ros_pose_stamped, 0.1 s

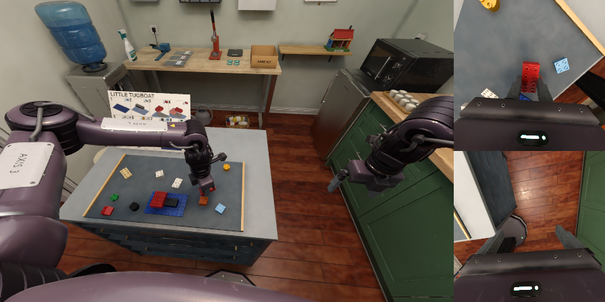R 438 -335 206, 0 0 -100, 0 -100 0, 110. L 440 149 81, 1 -1 -100, -80 -59 0, 30. Base. Camera 134 11 669, 66 11 -75, 16 -99 0
right_pose: {position: {x: 0.4384, y: -0.3348, z: 0.2058}, orientation: {x: -1.000, y: 0.000, z: 0.001, w: 0.000}}
right_gripper: {position: 0.1100}
left_pose: {position: {x: 0.4398, y: 0.1491, z: 0.0810}, orientation: {x: 0.893, y: -0.451, z: 0.004, w: 0.001}}
left_gripper: {position: 0.0304}
base: {forward: 0.0000, left: 0.0000, turn_left: 0.000}

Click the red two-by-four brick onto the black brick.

right_pose: {position: {x: 0.4384, y: -0.3351, z: 0.2056}, orientation: {x: -1.000, y: 0.000, z: 0.001, w: 0.001}}
left_pose: {position: {x: 0.4188, y: 0.1989, z: 0.0875}, orientation: {x: 0.843, y: -0.538, z: -0.003, w: 0.001}}
left_gripper: {position: 0.0000}
base: {forward: -0.0001, left: 0.0000, turn_left: 0.000}
